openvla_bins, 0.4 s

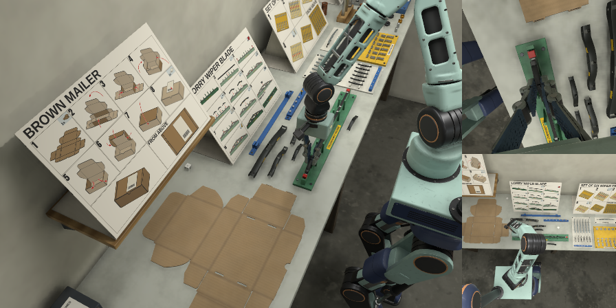R 257 12 1338, 7 68 73, -89 -29 36, 10. Base. Camera 1926, -7 -68 -73

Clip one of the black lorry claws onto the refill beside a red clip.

129 135 135 128 128 128 0 128 128 128
